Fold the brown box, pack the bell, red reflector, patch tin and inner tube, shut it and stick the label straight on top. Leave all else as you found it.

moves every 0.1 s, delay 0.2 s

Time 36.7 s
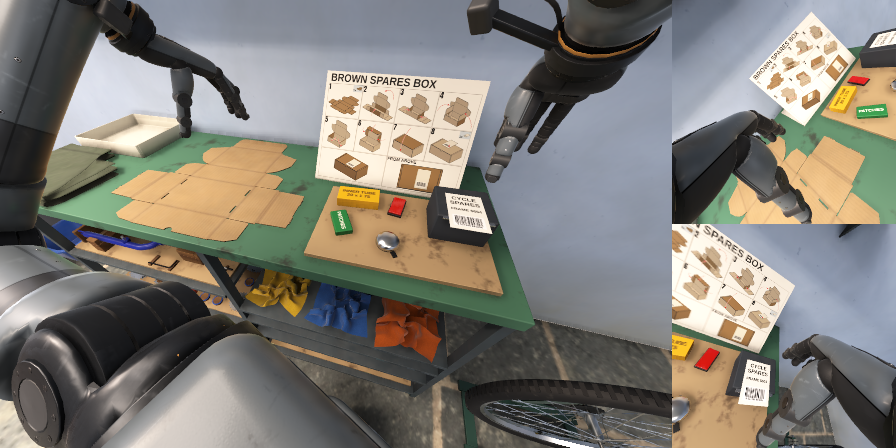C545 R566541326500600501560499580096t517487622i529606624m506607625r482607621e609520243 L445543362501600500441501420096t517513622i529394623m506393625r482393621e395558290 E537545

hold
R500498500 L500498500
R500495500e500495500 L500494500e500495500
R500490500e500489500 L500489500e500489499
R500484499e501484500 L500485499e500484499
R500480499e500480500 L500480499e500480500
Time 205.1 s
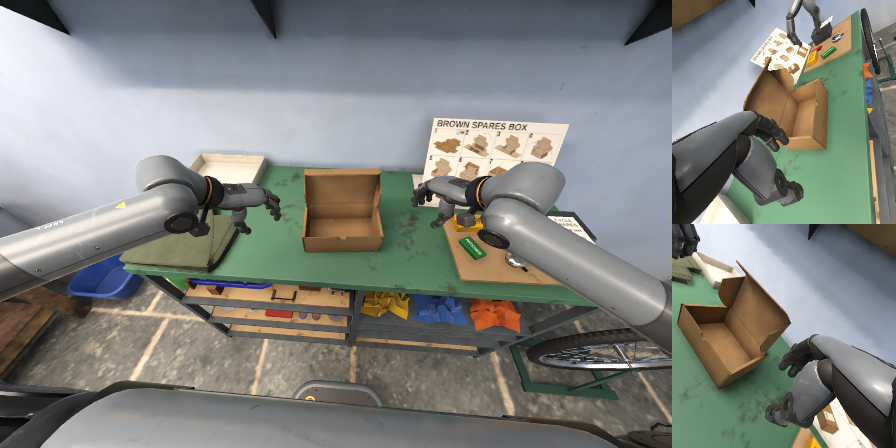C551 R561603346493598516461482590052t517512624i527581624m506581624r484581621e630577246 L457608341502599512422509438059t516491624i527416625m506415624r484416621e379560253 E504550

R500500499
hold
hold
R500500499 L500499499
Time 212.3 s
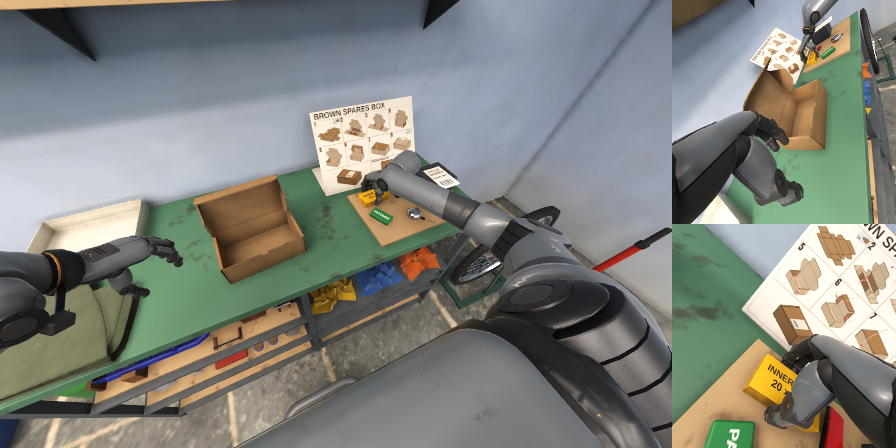C550 R538646409500600500453500588054t517510624i527581625m506579625r485579621e594588309 L412608304496599511460509409059t516491624i527416625m506415624r484416621e383559190 E476550

Rt501525496i499487499m500490499r500496499
hold
Ri499487498
Rm500491498
hold
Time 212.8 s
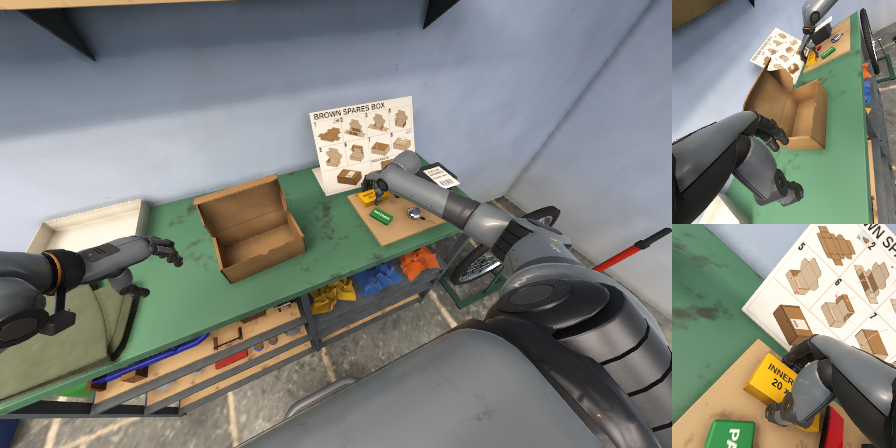C550 R538646409500600500453500588050t517512624i526578625m506578625r485579621e594588309 L412608304496599511460509409059t516491624i527416625m506415624r484416621e383559190 E476550

R500491500
R500475500e507487503
R498457498
R496444495
R487446484
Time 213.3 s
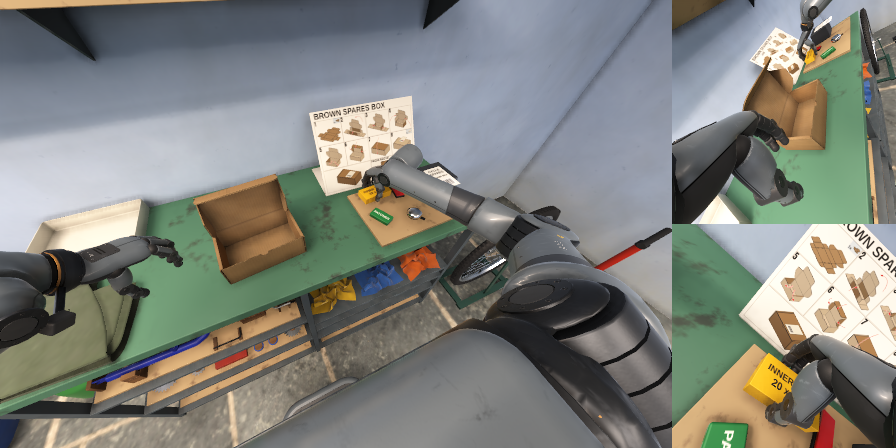C550 R538639409500600500453500588050t517512624i526578625m506578625r485579621e595586310 L412608304496599511460508409059t516491624i527416625m506415624r484416621e383559190 E476550

R475461467
R465480455499499500500
R460491450
R459498448
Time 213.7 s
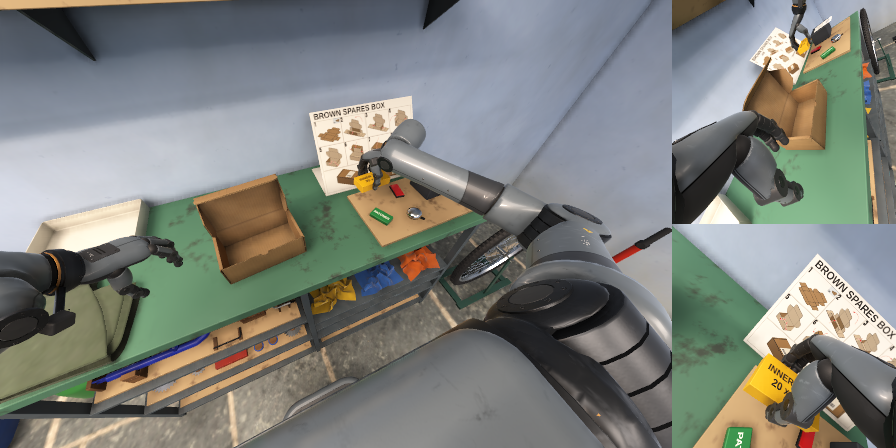C550 R530620399500600501453499588050t517512624i526578625m506578625r485579621e600579309 L412608304496599511460508409059t516491624i527416625m506415624r484416621e383559190 E476550

R459501447
R458500447
R459500448
R458500450500499500500
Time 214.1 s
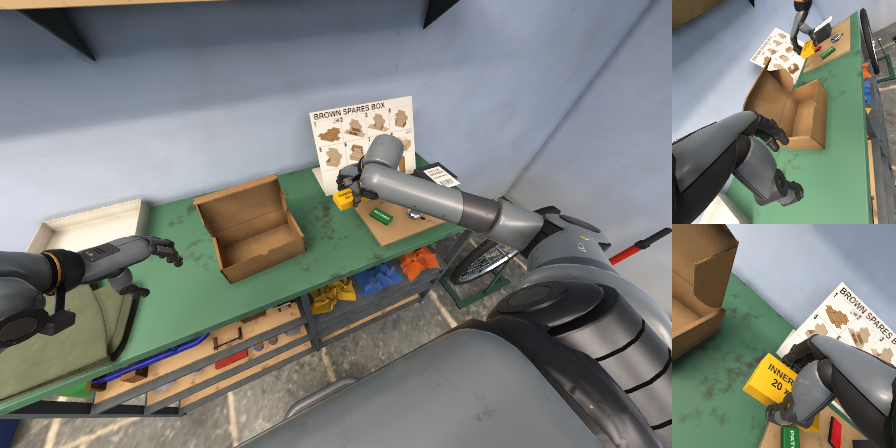C550 R512619376500600501453499588050t517512624i526578625m506578625r485579621e601582306 L412608304496599511460508409059t516491624i527416625m506415624r484416621e383559190 E476550

R455500452e475516511
R451499456499498500500
R448499462
R444500465499498500500
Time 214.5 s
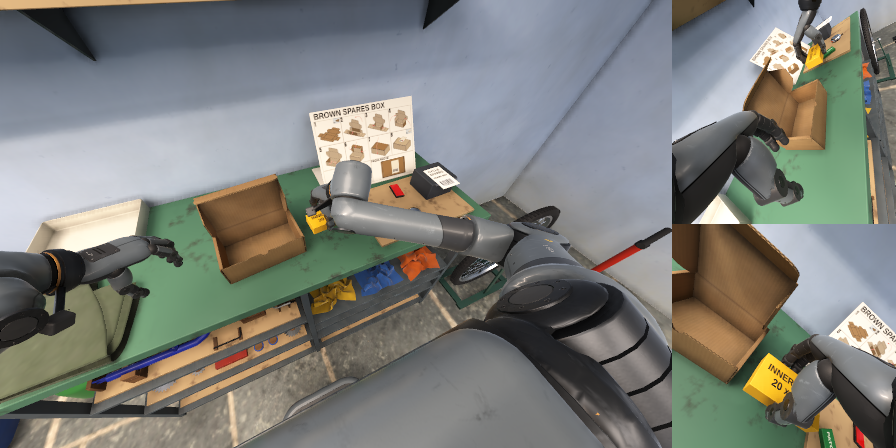C550 R491619352500600501452499588050t517512624i526578625m506578625r485579621e590591310 L412608304496599511460508409059t516491624i527416625m506415624r484416621e383559190 E476550

R442500469500497500500
R440501477500497500500
R439504489500498500500e442502512
R438510502500498500500e444496509
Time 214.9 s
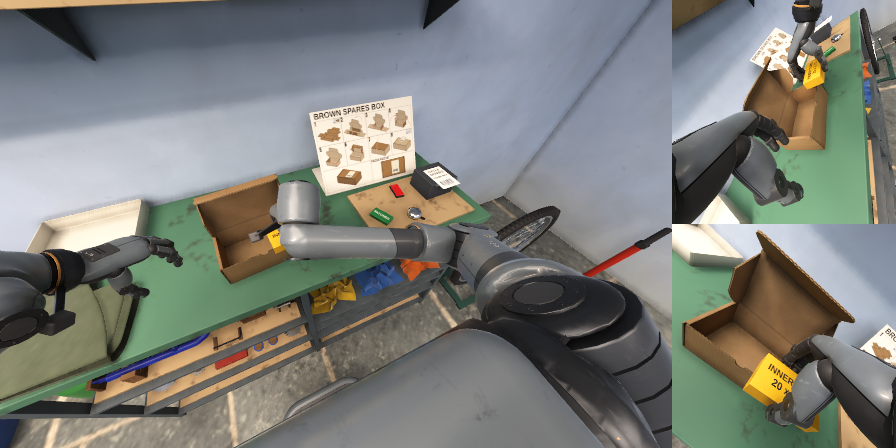C550 R469619339500600500449500586050t517512624i526578625m506578625r485579621e572597315 L412608304496599511460508409059t516491624i527416625m506415624r484416621e383559190 E476550

R440515515e448493505
R453521519500499501500
R472527516
R487533512
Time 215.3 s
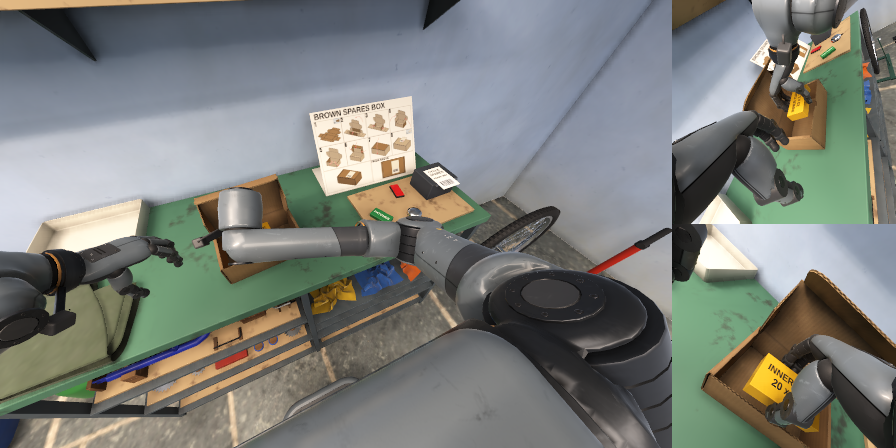C550 R441626342502600500447501585050t517512624i526578625m506578625r485579621e543596319 L412608304496599511460508409059t516491624i527416625m506415624r484416621e384559190 E476550

R494541509
R497540507
R499530506
R500520503
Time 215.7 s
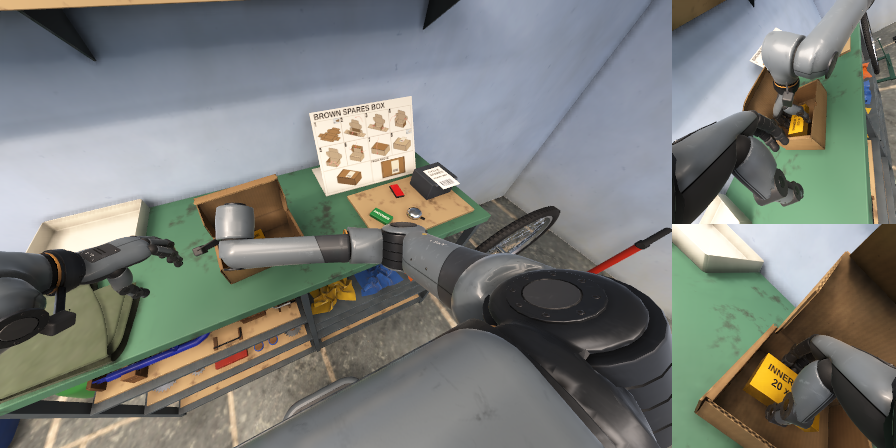C550 R436640346501600500447501585050t517512624i526578625m506578625r485579621e539598316 L411608304496599511460509409059t516491624i527416625m506415624r484416621e383559190 E476550

R501513501e501501500
R501507500
R501502501
hold
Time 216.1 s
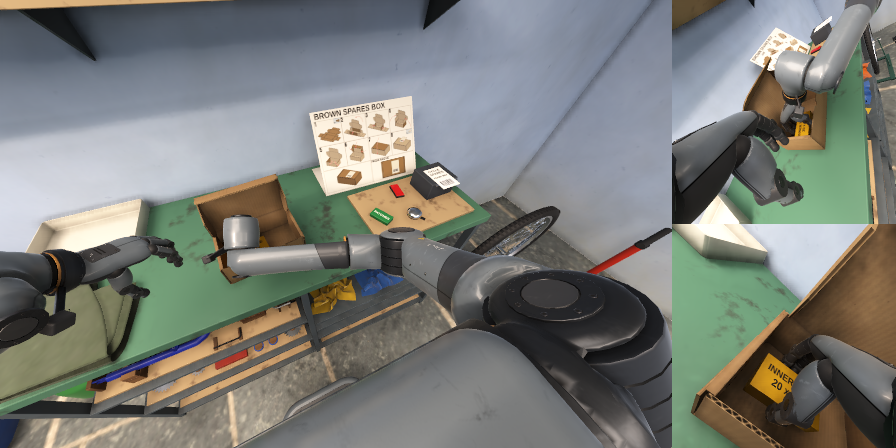C550 R435648347501600500447500585050t517512624i526578625m506578625r485579621e539600314 L412608304496599511460509409059t516491624i527416625m506415624r484416621e384559190 E476550

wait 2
Rt500513499i500494500m500495499r500498500
Rt499500500i500499500m500499500r500499500
Rt500499500i500501500m500501500r500501500
Rt500499500i500502500m500502500r500502500
Rt500499500i500503500m500503500r500503500
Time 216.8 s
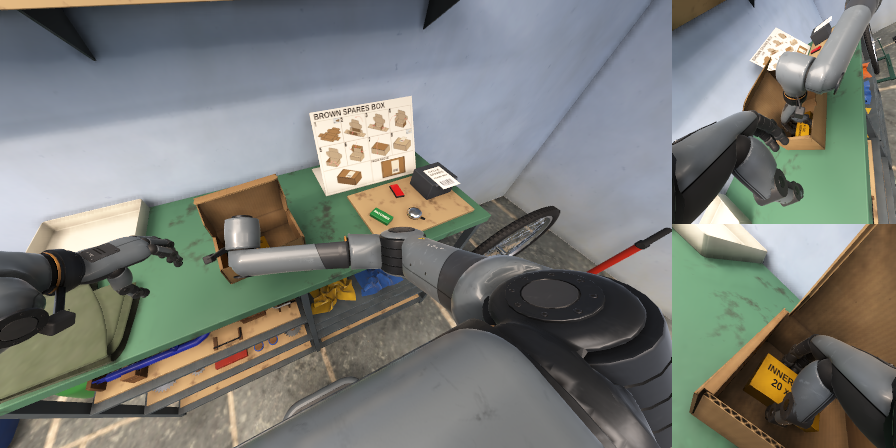C550 R435648347500600500447500585051t517511624i526578625m506578625r485579621e539600315 L412608304496599511460509409059t516491624i527416625m506415624r484416621e384559190 E476550

Rt500498500i500503500m500503500r500503500
Rt500493500i501508500m500509500r499508500
Rt500489500i501513500m500513500r499513500
Rt500486500i502516500m500514500r499516500
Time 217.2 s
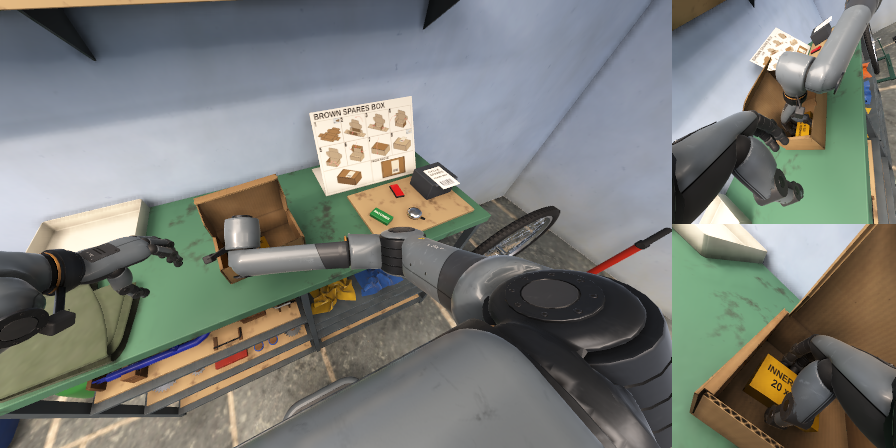C550 R435648347500600500447500585060t517507624i527583625m506584625r484584621e539600315 L412608304496599511460509409059t516491624i527416625m506415624r484416621e383559190 E476550

Rt500487499i501515500m500517499r499512500
Rm500516499r499508500
Ri500503500m500513498r500505500
Ri500501500m500508498
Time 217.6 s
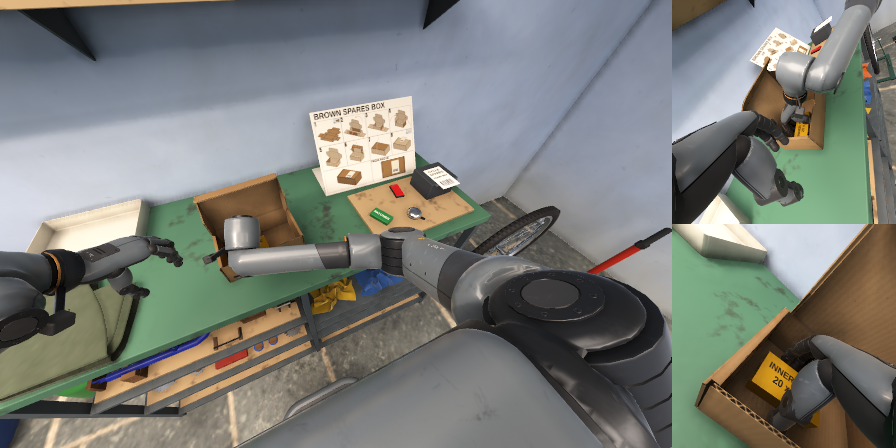C550 R435648347500600500447500585093t516492623i529601625m506601625r483599621e539600315 L412608304496599511460509409059t516491624i527416625m506415624r484416621e383559190 E476550

hold
Rm500504499
R500499500m500502499
Rt501497499
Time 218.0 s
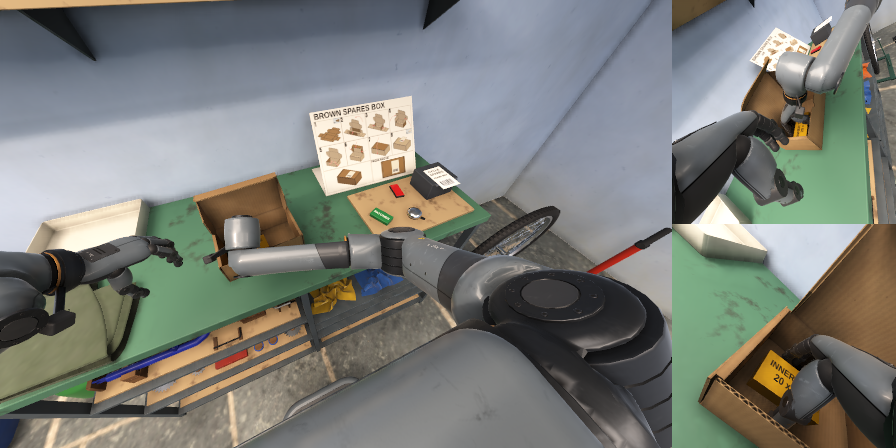C550 R435648347501600500447500585096t517492623i529604624m506607624r482603621e539600315 L412608304496599511460509409059t516491624i527416625m506415624r484416621e384559190 E476550

R500498500m500501500
R500491500t501496499m500501500
R500480499m500499500
R503466496t500496499m500499500
R507451492
R512451489
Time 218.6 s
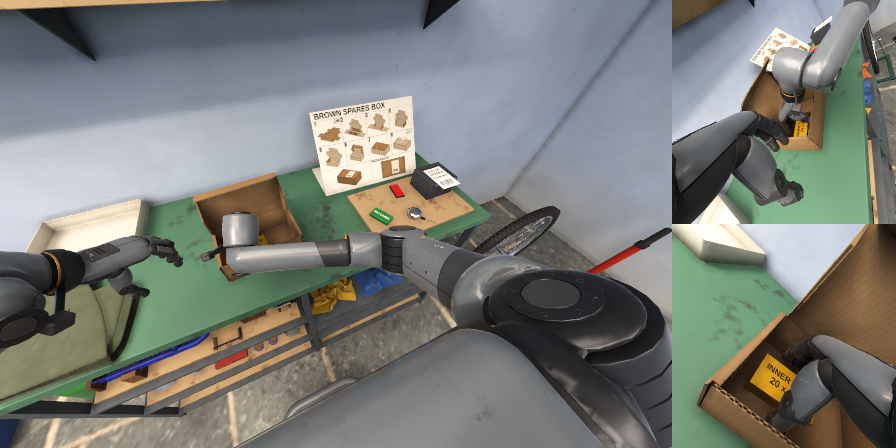C550 R435644347500600500447500585096t517491623i529604624m506606624r482603621e539599315 L412608304496599511460509409059t516491624i527416625m506415624r484416621e384559190 E476550

R519463487500499499500t500496498m500499500e515493508
R532476485500497499500t500499499
R547483482500496500500t500502500m500498500
R559488487499496500500t500503501
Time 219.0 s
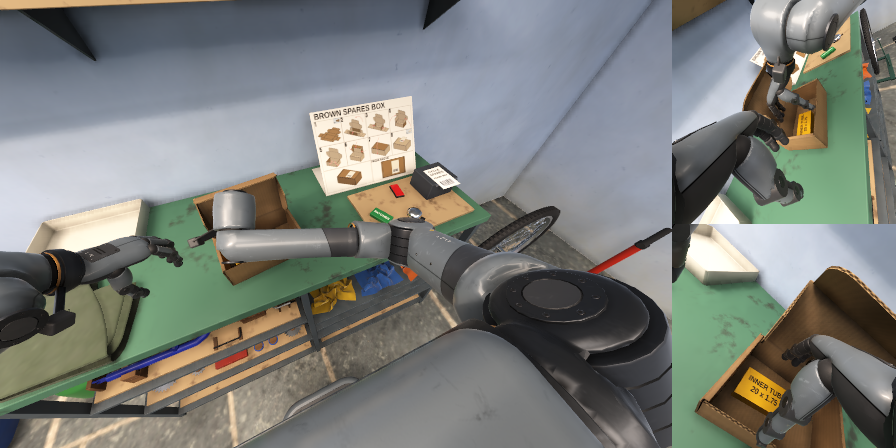C550 R442624342500600501446499584096t517487622i529604624m506605624r482603621e547596319 L412608304496599511460509409059t516491624i527416625m506415624r484416621e384559190 E476550

R564492500499497499500
R564496513499498499500e563490490
R561499523499498499500
R559501529499498499500
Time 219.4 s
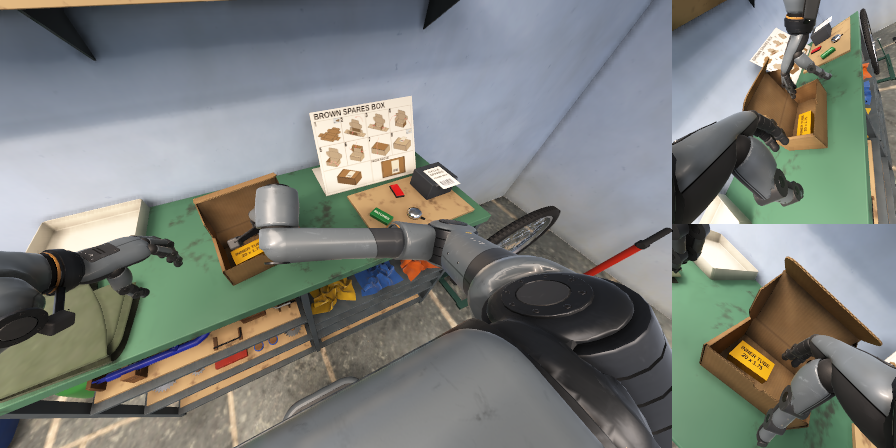C550 R464619339499600501442499582096t517490622i529604624m506604624r482603621e566597317 L412608304496599511460509409059t516491624i527416625m506415624r484416621e383559190 E476550

R558502531499497499500
R558502531500496499500
R557501532500496500500
R556502534500495500500
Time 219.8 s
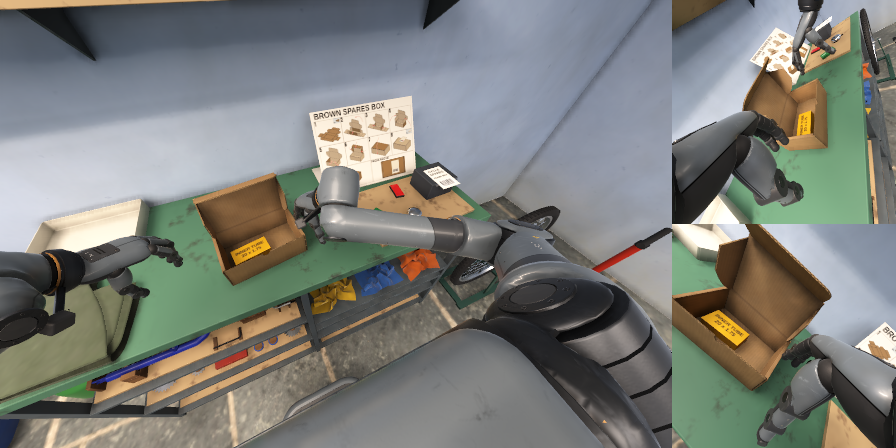C550 R490619350500600500439500579096t517490622i529604624m506604624r482603621e593589310 L412608304496599511460509409059t516491624i527416625m506415624r484416621e384559190 E476550

R556502536500494500500e531464482
R556502536500494500500
R555502536500494500500
R554505535500494500500
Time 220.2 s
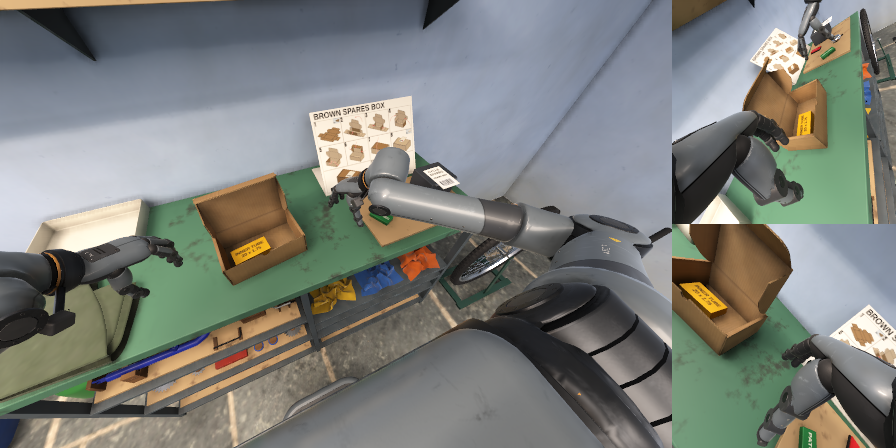C550 R515620366500600500432500574096t517490622i529604624m506604624r482603621e609575301 L412608304496599511460509409059t516491624i527416625m506415624r484416621e383559190 E476550

R551509532500495500500
R540519525500496499500
R522531514500497499500
R507532505
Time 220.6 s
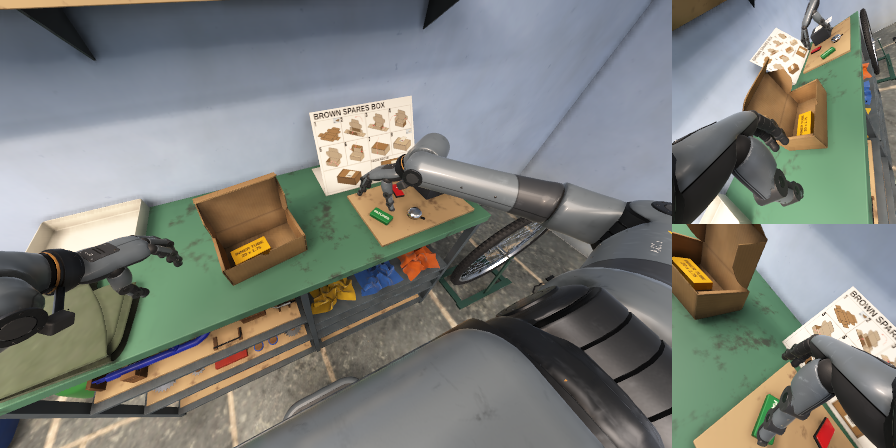C550 R541623383500600500426499567096t517490622i529604624m506604624r482603621e615565297 L412608304496599511460509409059t516491624i527416625m506415624r484416621e383558190 E476550

R501521501
R500510499
hold
hold
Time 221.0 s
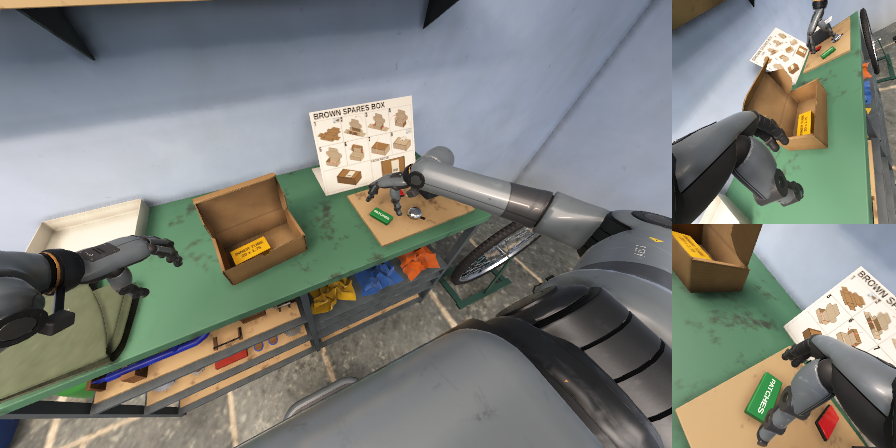C550 R544633385500600500424500565096t517490622i529604624m506604624r482603621e613570297 L412608304496599511460509409059t516491624i527416625m506415624r484416621e383558190 E476550

hold
R497509499500502500500
R495518497500504500500
R497522497500503500500
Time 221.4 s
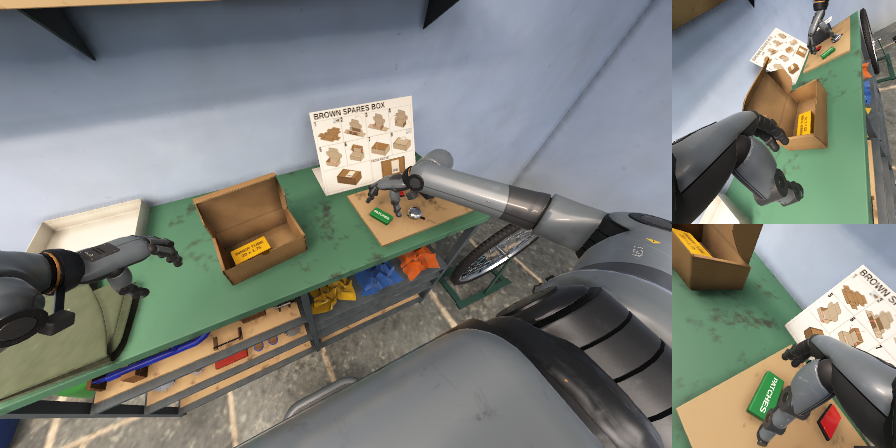C550 R544634385500600500424500565096t517490622i529604624m506604624r482603621e613571297 L412608304496599511460509409059t516491624i527416625m506415624r484416621e383558190 E476550

R499522499
R499519500
R500513500
R500506500
